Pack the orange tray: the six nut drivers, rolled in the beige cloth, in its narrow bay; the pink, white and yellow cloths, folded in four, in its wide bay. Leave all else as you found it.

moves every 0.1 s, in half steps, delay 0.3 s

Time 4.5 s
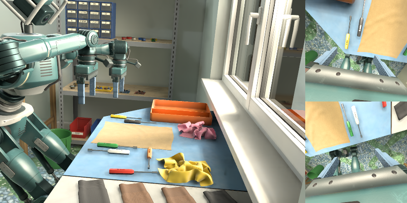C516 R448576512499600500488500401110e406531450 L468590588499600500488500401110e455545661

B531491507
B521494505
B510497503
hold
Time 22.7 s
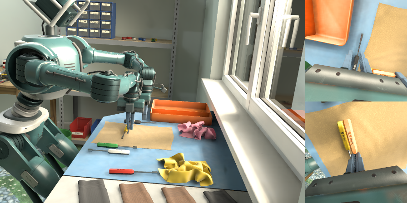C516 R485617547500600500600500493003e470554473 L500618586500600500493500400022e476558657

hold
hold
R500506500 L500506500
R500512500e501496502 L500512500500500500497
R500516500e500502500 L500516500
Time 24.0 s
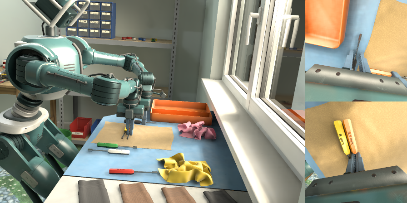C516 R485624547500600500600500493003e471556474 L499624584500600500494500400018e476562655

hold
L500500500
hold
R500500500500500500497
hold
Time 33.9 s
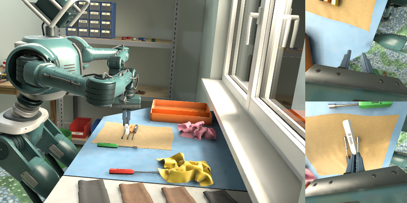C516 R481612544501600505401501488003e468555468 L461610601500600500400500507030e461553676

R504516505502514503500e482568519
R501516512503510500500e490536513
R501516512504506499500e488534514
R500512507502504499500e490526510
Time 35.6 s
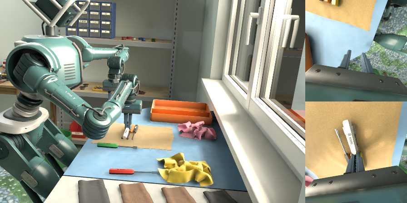C516 R483620553501600509400500508003e463586479 L461610601500600500400500507030e461553676

hold
hold
hold
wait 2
R499490498500498500500
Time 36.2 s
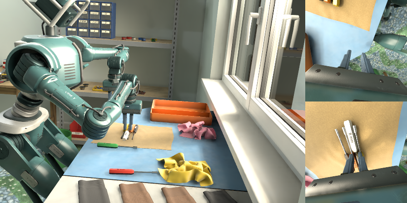C516 R483620553501600509400500508013e463586479 L461610601500600500400500507030e461553676

R499480498497496500500
R500478497497494500500
R499480496500492500500
R498482494500492500500
R500484493497490500500
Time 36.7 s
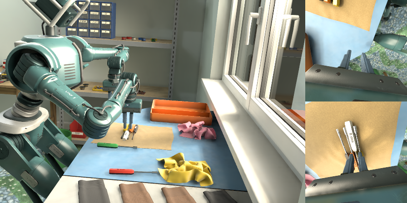C516 R483617552501600508400500506013e463585479 L461610601500600500400500507030e461553676

R501492492497486500500
R500498487499482498500e502480483
R498500481499478498500e503468470
R497500477499472498500e499474473
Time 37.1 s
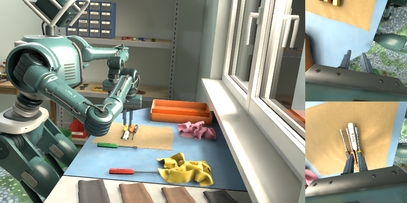C516 R482614551501600507400501501013e464583478 L461610601500600500400500507030e461553676

R499502473497468500500
R498502471497468500500
R498500471499466498500
R500500470498466497503
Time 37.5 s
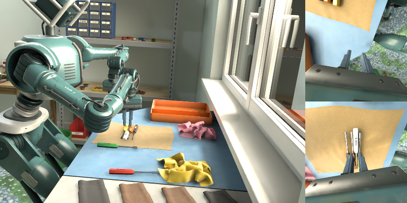C516 R482613547501600506402502482013e464578474 L461610601500600500400500507030e461553676

R500500470498466497500e491476469
R500502470497466500500e494464469
R500502470497466500500e491474472
R498500471499466498500e487486473
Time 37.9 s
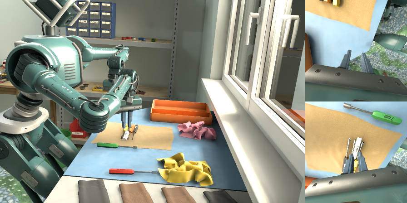C516 R482613541501600504409502458016e462576468 L461610601500600500400500507030e461553676

R498500471499466498500
R500502470497466500500
R499502468497466500500
R499502468497466500500
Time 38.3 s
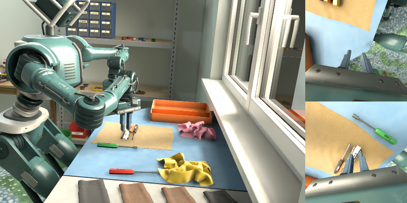C516 R482614535501600503422502438016e460571461 L462610601500600500400500507030e461553676

R499502468498466501500
R500502470498466501500
R500502470499466498500
R498502471499466498500
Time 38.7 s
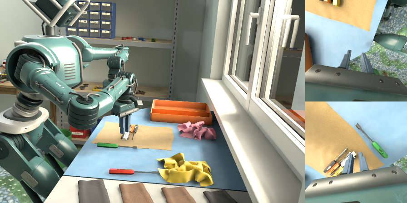C516 R481614528501600502441502420016e456569456 L462610601500600500400500507030e461553676

R498502471497468500500
R498502471498470501500
R499504476500474500500
R500504480500480500500
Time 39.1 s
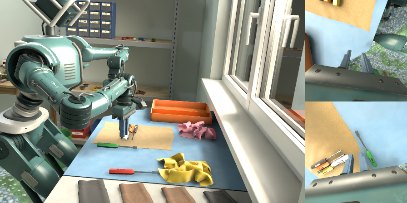C516 R481614521500600501467501406016e452568451 L461610601500600500400500507030e461553676

R501508484500484500500
R499514488500490500500
R498518491499492498500
R500518493499494498500
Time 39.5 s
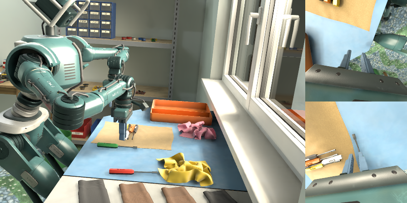C516 R481615516500600501484501401016e448567447 L461610601500600500400500507030e461553676

R499512496
hold
hold
hold
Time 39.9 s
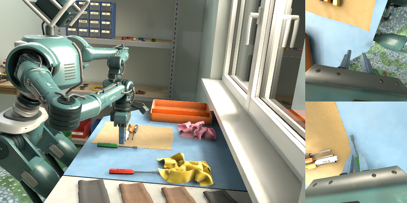C516 R481619513501600500493500400016e446568446 L461610601500600500400500507030e461553676

R500504500
R500510500
R499516498
R499518498
R500516497
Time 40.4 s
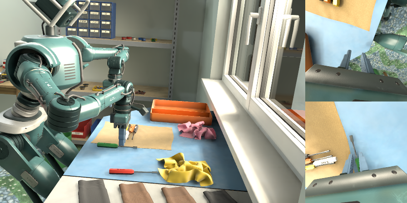C516 R481619513501600500493500400016e446568446 L461610601500600500400500507030e461553676

R499514498
R499508498
hold
hold
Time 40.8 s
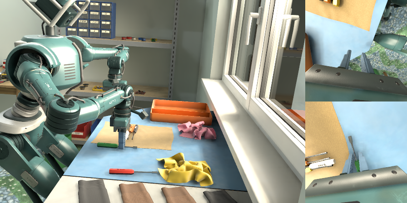C516 R480623512501600500493500400016e445569446 L461610601500600500400500507030e461553676

hold
R500500500500500500483
hold
hold
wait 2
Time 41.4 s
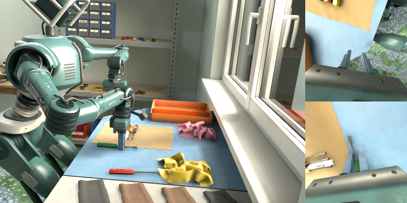C516 R480624512501600500493500400014e445570446 L461610601500600500400500507030e461553676

hold
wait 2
R500486500498498501500
R500472503498496501500
R501468504500494500500e508482501
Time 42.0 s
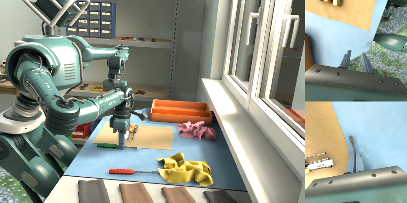C516 R480624512501600500493500400003e445570446 L461610601500600500400500507030e461553676

R500470503500494500500e506480498
R500472503501494502500
R500474503501492502500
R499478506500492500500
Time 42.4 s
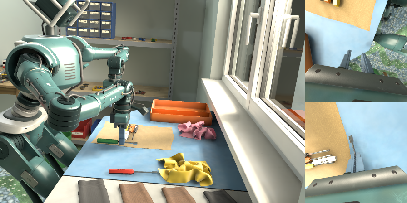C516 R480618513501600500496500400003e446567446 L462610601500600500400500507030e461553676

R500484507500490500500
R503490510500486500500
R502496513500480500500
R503500520500474500500
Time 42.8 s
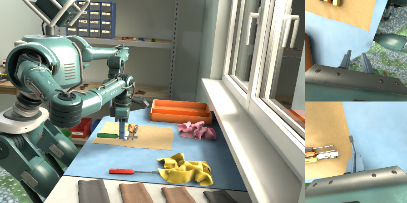C516 R480613514500600500502500400003e447565446 L461610601500600500400500507030e461553676

R505500524500470500500
R507498525502468499500
R506498528502466499500
R506500531502466499500
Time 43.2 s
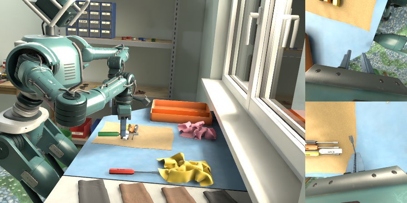C516 R481612517500600500519500402003e450565448 L461610601500600500400500507030e461553676

R506500531500464500500
R507500530500464500500
R509500531502466499500
R507500532502464499500
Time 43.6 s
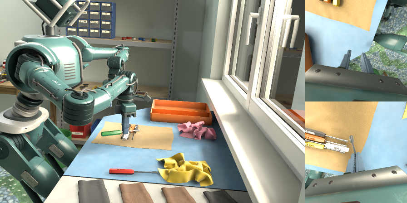C516 R482612524500600501544501410003e454565453 L462610601500600500400500507030e461553676

R506498531502464499500
R506498531502464499500
R507500532502464499500
R507500532502466499500
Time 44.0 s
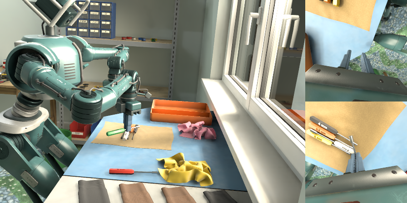C516 R484612530500600502567501426003e459566458 L461610601500600500400500507030e461553676

R507498532502466499500e518490524
R507498532502464499500
R507500532502464499500
R506500531500468497500
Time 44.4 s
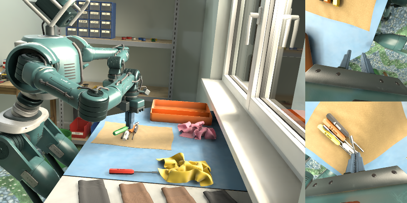C516 R486612537500600503585502447003e463566463 L462610601500600500400500507030e461553676

R505500529500470497500
R505500526502472499500
R505500524502478499500
R502504519503484498500
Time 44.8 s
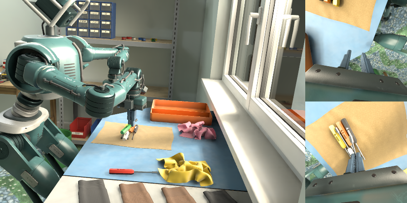C516 R487612545501600504596501471003e467564469 L461610601500600500400500507030e461553676

R501508514504488499500
R501512512503492500500
R501514512502492499500
R500516510502494499500
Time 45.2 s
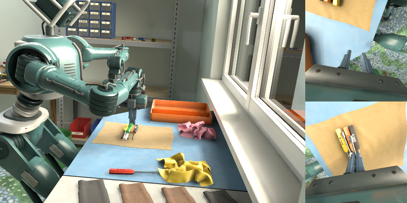C516 R488612549501600506599500485003e469564473 L462610601500600500400500507030e461553676

R499516508503496500500
R499510506503498500500
hold
hold
